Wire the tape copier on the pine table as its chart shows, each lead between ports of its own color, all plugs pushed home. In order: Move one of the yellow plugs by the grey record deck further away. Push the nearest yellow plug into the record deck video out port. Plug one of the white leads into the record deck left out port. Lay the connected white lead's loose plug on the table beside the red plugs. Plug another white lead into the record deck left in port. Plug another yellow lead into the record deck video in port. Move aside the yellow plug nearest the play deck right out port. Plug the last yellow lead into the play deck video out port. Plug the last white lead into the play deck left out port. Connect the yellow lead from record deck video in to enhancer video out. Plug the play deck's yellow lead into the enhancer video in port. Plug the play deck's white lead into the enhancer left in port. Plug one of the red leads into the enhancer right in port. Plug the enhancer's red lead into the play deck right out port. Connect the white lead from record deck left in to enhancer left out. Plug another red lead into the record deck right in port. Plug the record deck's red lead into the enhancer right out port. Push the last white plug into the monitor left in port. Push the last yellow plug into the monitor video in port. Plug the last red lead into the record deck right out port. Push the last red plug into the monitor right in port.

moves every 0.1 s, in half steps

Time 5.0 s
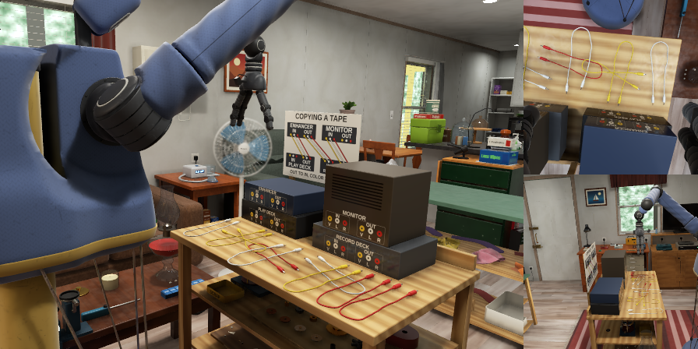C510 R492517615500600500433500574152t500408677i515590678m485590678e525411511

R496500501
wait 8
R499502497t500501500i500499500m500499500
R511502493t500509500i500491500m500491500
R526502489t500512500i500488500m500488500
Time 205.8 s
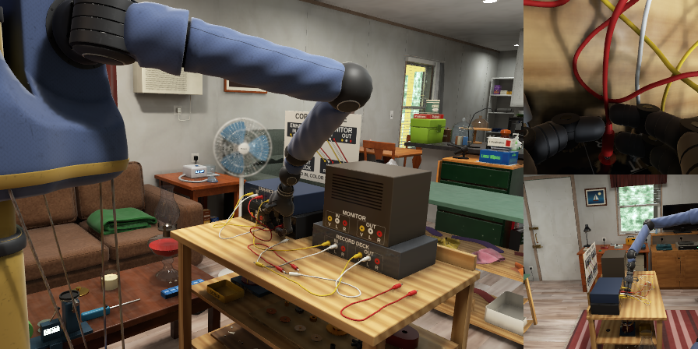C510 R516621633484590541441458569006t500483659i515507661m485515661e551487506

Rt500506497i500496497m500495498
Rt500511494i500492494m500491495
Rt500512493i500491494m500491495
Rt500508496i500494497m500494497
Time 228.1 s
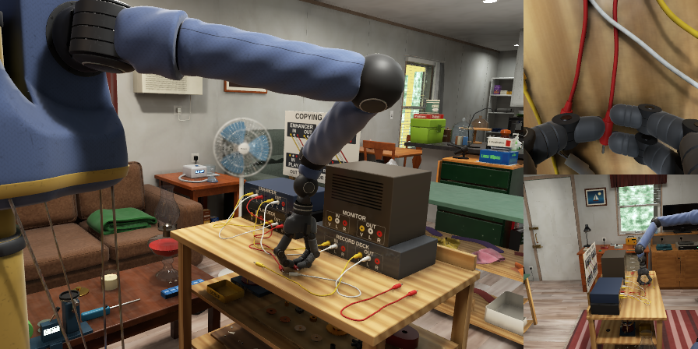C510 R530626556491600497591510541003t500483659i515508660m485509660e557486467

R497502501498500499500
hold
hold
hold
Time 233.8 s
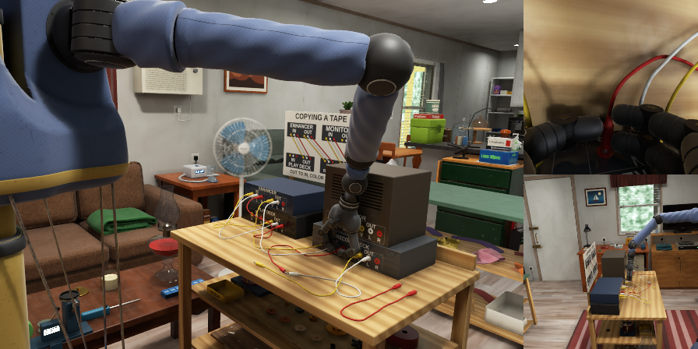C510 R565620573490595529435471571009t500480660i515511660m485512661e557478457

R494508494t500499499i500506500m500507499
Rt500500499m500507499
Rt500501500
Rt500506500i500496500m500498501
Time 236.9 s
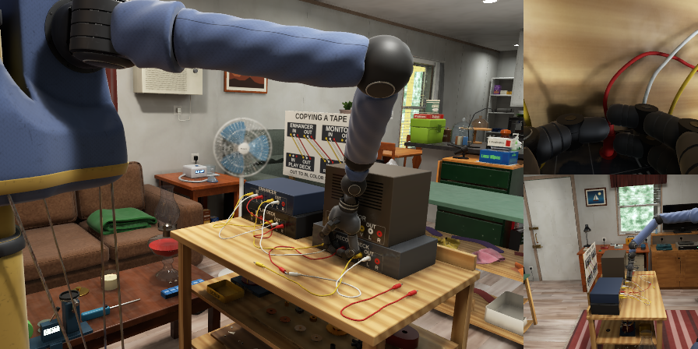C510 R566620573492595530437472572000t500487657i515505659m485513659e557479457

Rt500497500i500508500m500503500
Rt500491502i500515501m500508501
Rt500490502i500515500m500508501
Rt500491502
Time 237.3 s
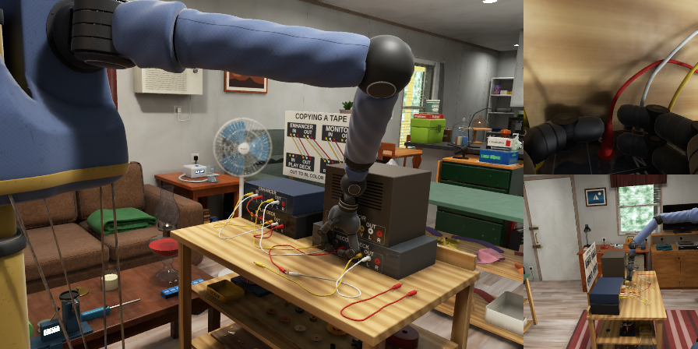C510 R566620574491595530436471572016t500480659i515518660m485518660e557479457

Rt500494501i500504500m500504500
Rt500495500m500503500
R501504498m500503501
hold
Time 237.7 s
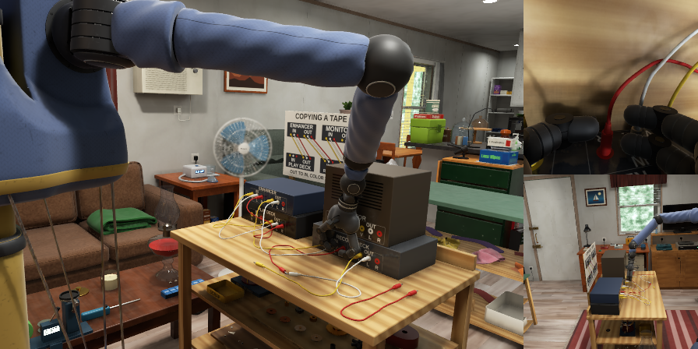C510 R565620574492595530436472572022t500477658i515522660m485521659e557479457

R497502495i500499500
R492488485e500486485
R482472476500502500500
R461456469498514499500t500499501m500499500
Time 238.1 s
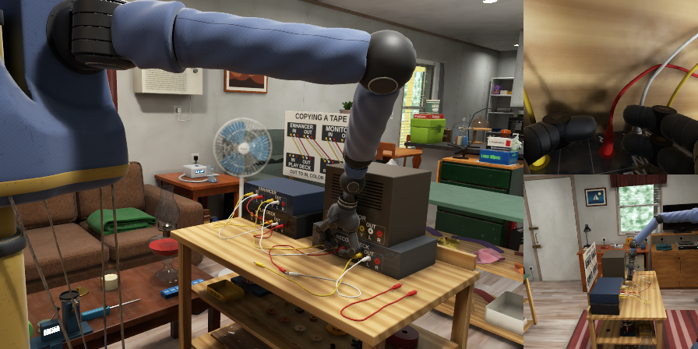C510 R564617571492595530437472572026t500474659i515521660m485523660e557476453

R444454466494530498500t500502500
R436470470490546499500t500503500
R440488477487556500500
R445500481485560502500t500502500e504498522
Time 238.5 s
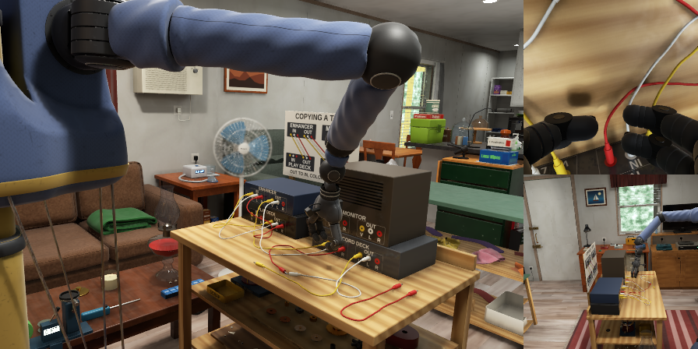C510 R552610564502597525462477590023t500476659i515521660m485522660e556475447

R449502482485562502500
R448502484487562502500
R447502482486562504500e504502541
R447500482487562507500e505498545
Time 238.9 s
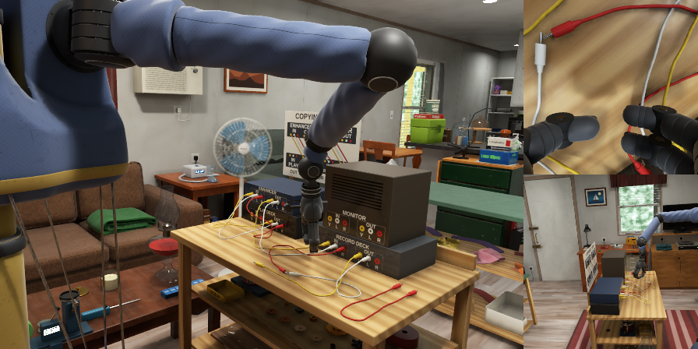C510 R542610560509599513507486599022t500477659i515521660m485522660e557476454

R449500482487564507500
R450502480487564509500
R451496483490562512500
R450504480490562512500e501506517
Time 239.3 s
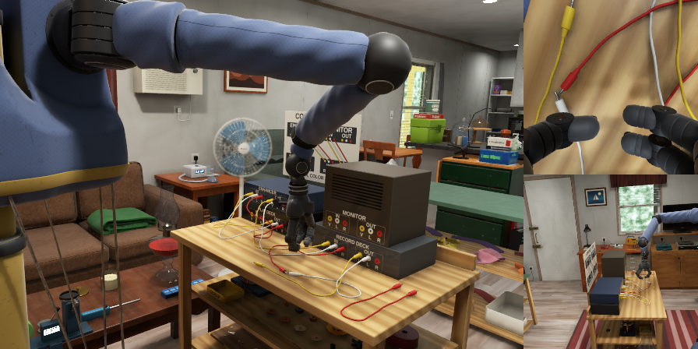C510 R532610556506600502552495585022t500477659i515521660m485522660e557477461

R450506480492562512500e501506511
R449522482494560513500e499516502
R452540479495552511500e495528494
R463544484498536508500e495524494
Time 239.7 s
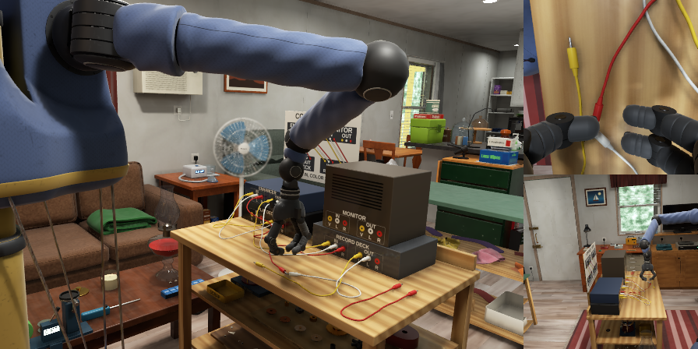C510 R521615551497600497583504555022t500477659i515521660m485522660e557481463

R476540490499522504500
R487522496
R496504499
R498500499502500501500
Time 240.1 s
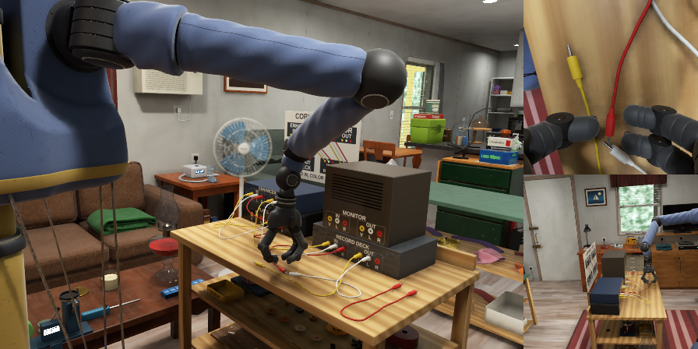C510 R518620550495600497588506547022t500477659i515521660m485522660e556484464

hold
hold
R499510497
R499520496
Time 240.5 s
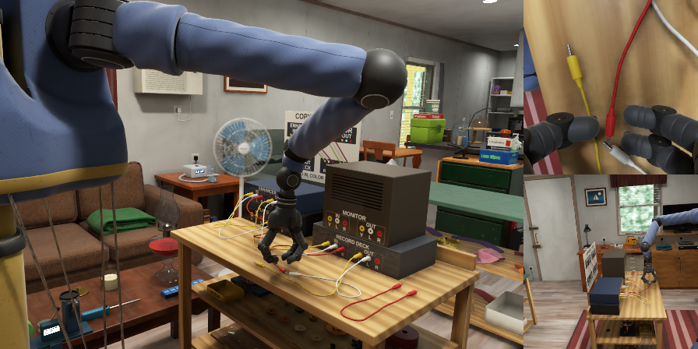C510 R518620550494600497588506547022t500477659i515521660m485522660e556485463

R497526495
R499526496t500504500i500496500m500496500
R499522497t500505500i500495500m500495500
R496514499m500495500
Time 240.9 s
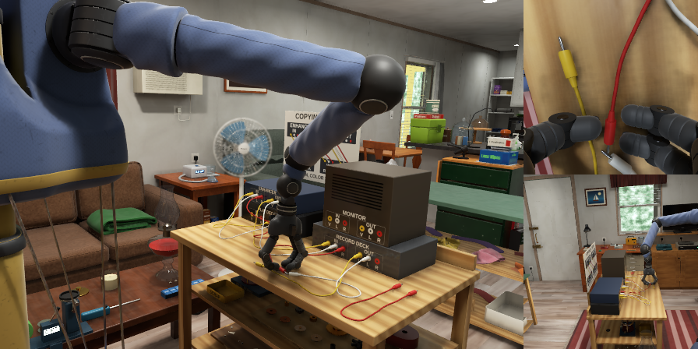C510 R518625549494600497588506547018t500479659i515519660m485520660e556488463

R496506499t500504500i500495500m500495500
R498502499i500495500m500495500
Rt500504499i500495500m500495500
Rt500504499i500495500m500495500
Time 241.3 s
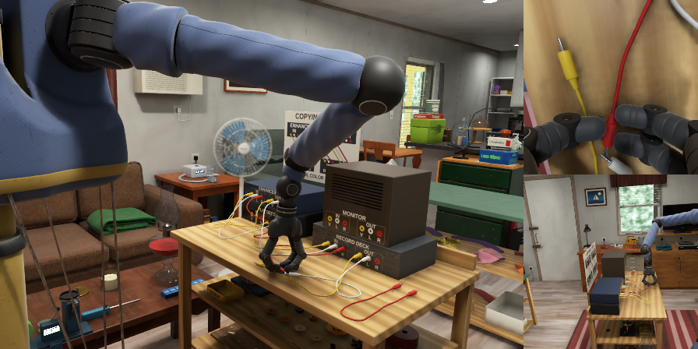C510 R518626549494600497588506547007t500484659i515513660m485513660e556488463

Rt500499499i500495500m500501500
Rt500501499i500499500m500499500
Rt500504498i500498499m500497499
hold
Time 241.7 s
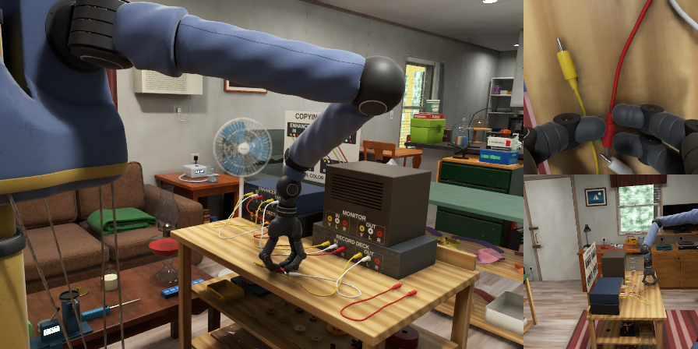C510 R518626549494600497588506547005t500484659i515511660m485512660e556488463

hold
Ri500498499
hold
R498500499
R497484501
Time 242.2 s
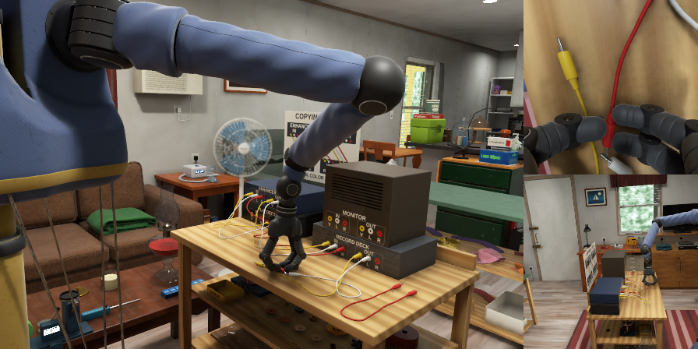C510 R518626549494600497588506547004t500485659i515511660m485512660e556488463

R497464503
R495438511501498498500e506464495
R495416517501496498500e506454500
R496400528501492498500m500497499e507448504
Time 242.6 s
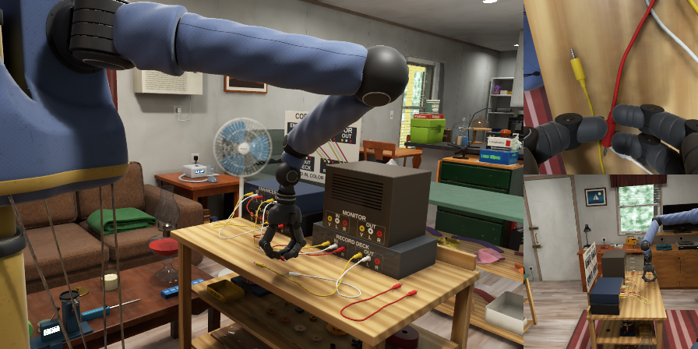C510 R518617551495600498588505548004t500485658i515511660m485512660e557482462

R494396532499490497500e505448510
R494398540499486497500t500505498i500497498m500496498e504448522
R493406548501478496500e503450532
R490438566505460491500t500506497i500496498m500495498e503466551
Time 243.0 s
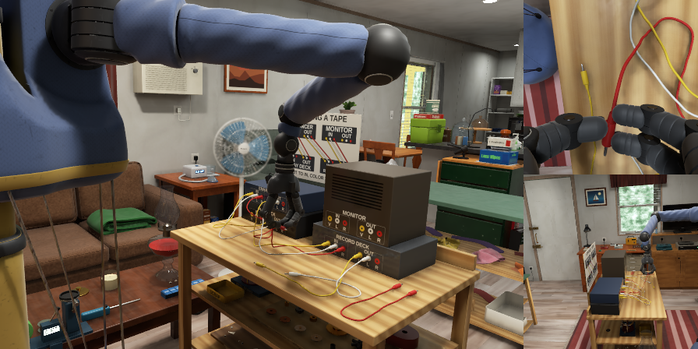C510 R518595558497600499583503556003t500485659i515511660m485511660e558471467

R489468582509444486500e501480565
R489488591510436486500t500507496i500495497m500494497e498492562
R490494593514434488500e498494547
R489504589518432489500t500508496i500494497m500493497e499500531
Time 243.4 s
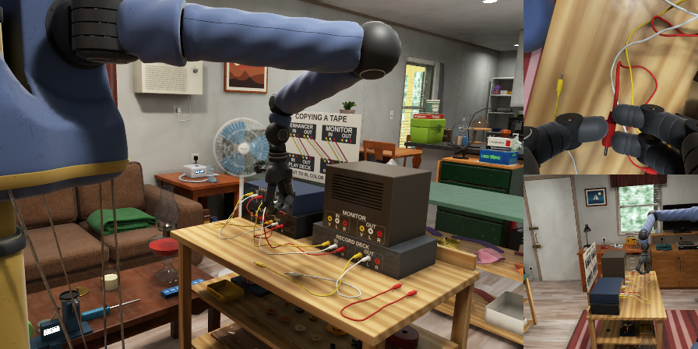C510 R516588579505600508548490587003t500486659i515511660m485511660e557468481

R490504587519432491500e499508516
R494496588521432494500
R493498590520434498500
R493500590521434500500
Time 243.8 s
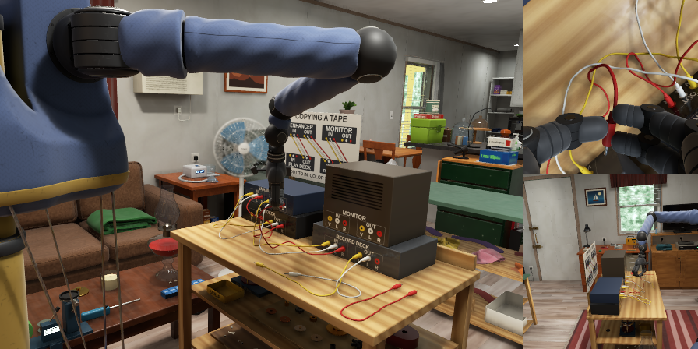C510 R515588598502597523500477597003t500486659i515511660m485511661e557471486

R493504590520432502500
R495502591522432505500e497504516
R496504593521436506500e495500530
R499518592516444509500e490512547
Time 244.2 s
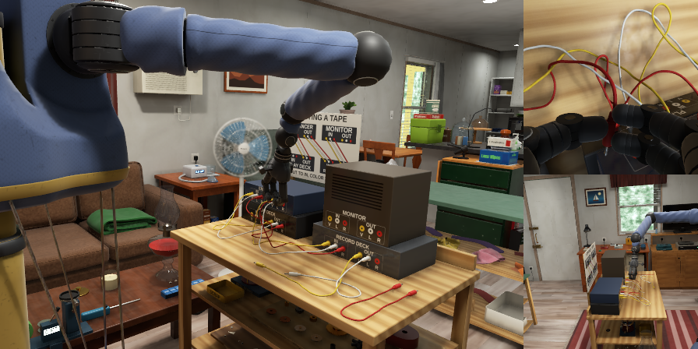C510 R513588618485593533455464582003t500486659i515511660m485511661e556472492

R502534580511456512500e488524559
R510538555505474510500
R513538527500488508500
R510518509
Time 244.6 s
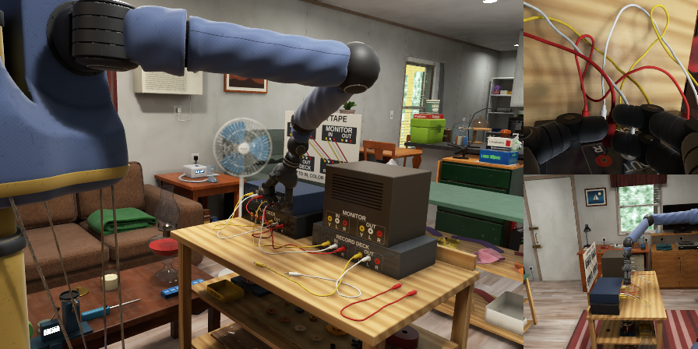C510 R515595631471590531441457569003t500486659i515511660m485511661e554476503

hold
hold
hold
hold
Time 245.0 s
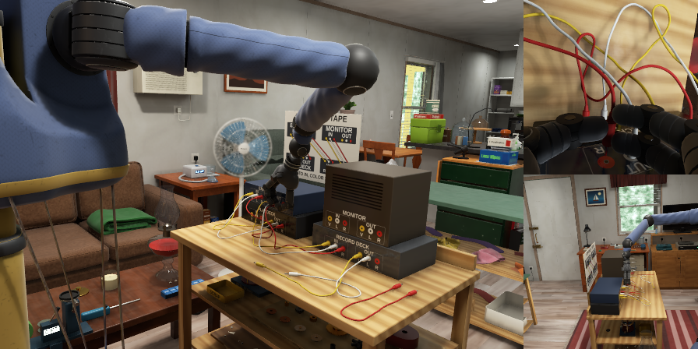C510 R515596631470590531441457569003t500486659i515511660m485511661e553477503

hold
hold
hold
R498498499501496498500
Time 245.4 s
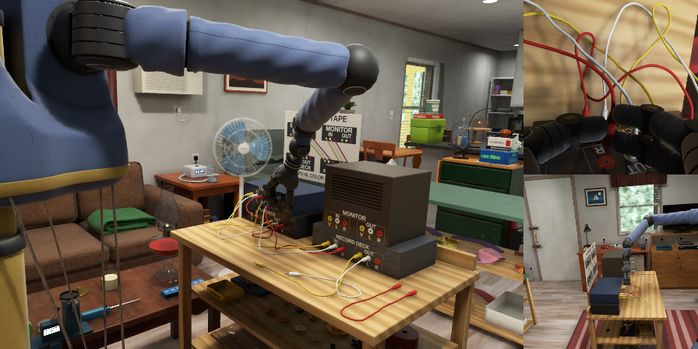C510 R515596631470590531441457569003t500486659i515511660m485511661e553477503

R500496500501494498500
R503498503501496498500
R506500506
R506500506501502496500
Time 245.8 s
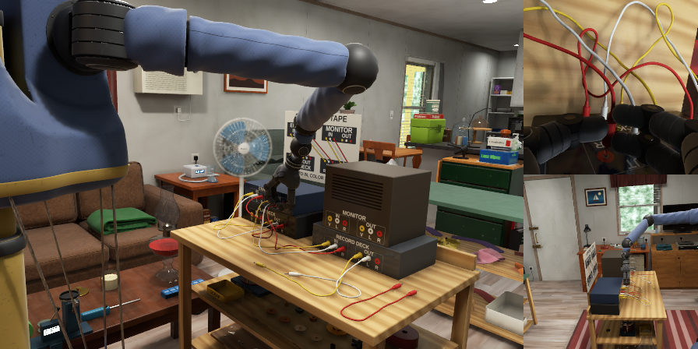C510 R517596632470591530439458567003t500486659i515511660m485511661e553476504

R503498503507506492500
R501498503510506488500
R505498504507506490500
R506498506504504493500
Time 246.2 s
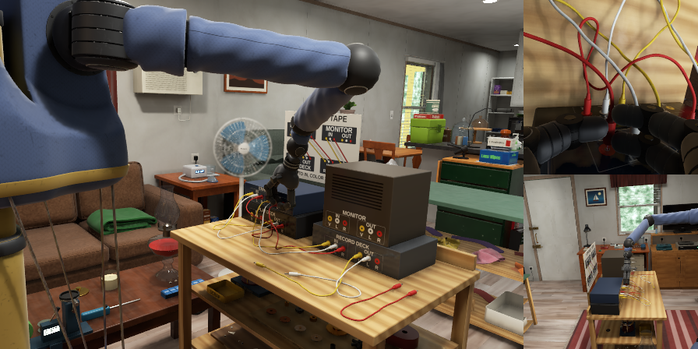C510 R518596632478591536439458567003t500486659i515510660m485512661e554477502

Rt500508494m500492495
Rt500509494i500493496
hold
hold
hold
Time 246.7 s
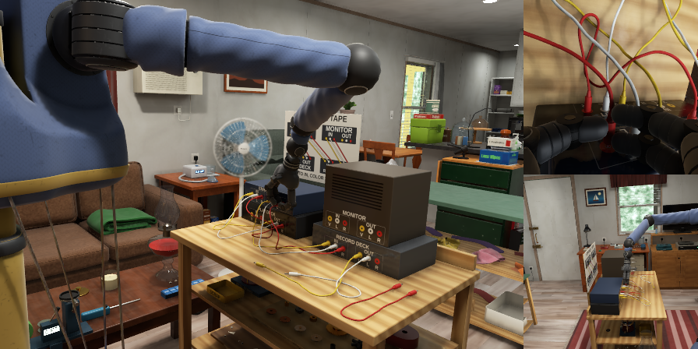C510 R518596633479591536439459567003t500486659i515510660m485512661e554477501

R497498501t500508495i500494497m500493496
R494500498t500503497i500500498m500498497
R490504497503504497500t500498499i500505500m500503499
R486508498503506497500t500496499i500507500m500505499
R486512498503506497500t500495500i500506501m500505500
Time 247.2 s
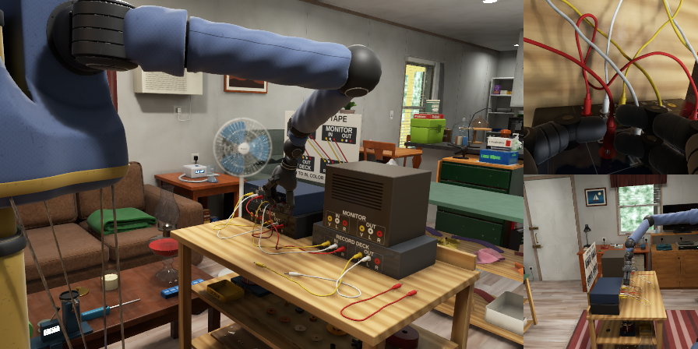C510 R517597633481590538440458568010t500483658i515515660m485515660e554478500

R488512498504508495500t500497500
R492508498m500501500
hold
hold
Rt500505500i500496500m500496500
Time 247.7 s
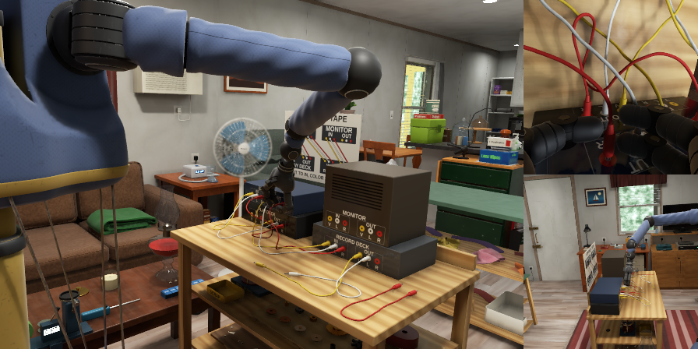C510 R516598632484590540441459570014t500481658i515517660m485517660e554479500

Ri500495500m500495500
Rt500505500i500495500m500495500
Rt500499500i500495500m500500499
Ri500495500m500500499
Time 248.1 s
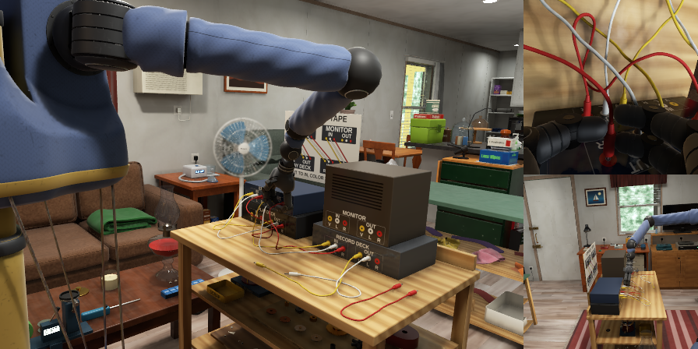C510 R516598632484590540441459569006t500485659i515512660m485515661e554479500

Ri500495500
Ri500495500
Ri500494500
Rt500503499i500498498m500498499
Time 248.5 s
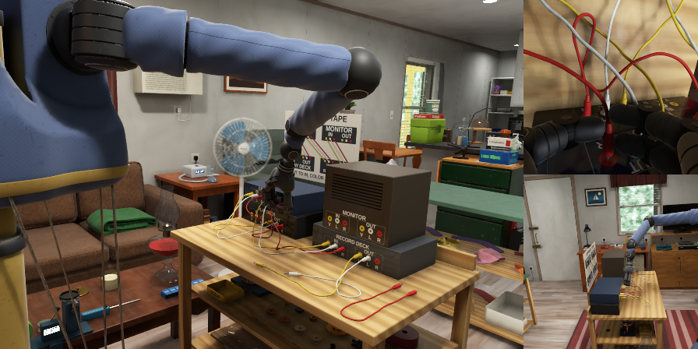C510 R516598632484590540441459570006t500483659i515507661m485515660e554479500

Rt500507497i500496497m500495498
Rt500511495i500493495m500492497
Rt500508496i500494496m500494497
Rt500506497i500496497m500495498
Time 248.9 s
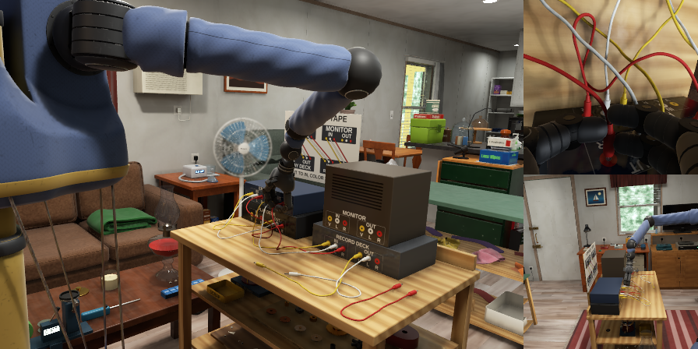C510 R516598632484590540441459570001t500486658i515506660m485513660e554479500

Ri500496498
R499500502
R505498506
R510496509t500506497i500495497m500494498
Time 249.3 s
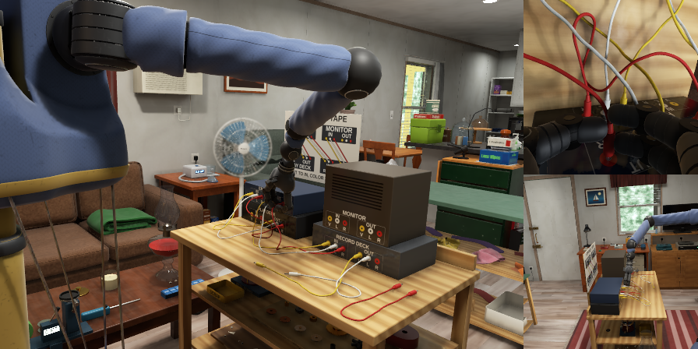C510 R516598633484590540441459570002t500486658i515506660m485514660e554479500

R513496512t500508496i500494496m500493497
R516498515t500509495i500493496m500492496e500492508
Rt500510494i500492495m500491495e500492508
Rt500511494i500491495m500490495
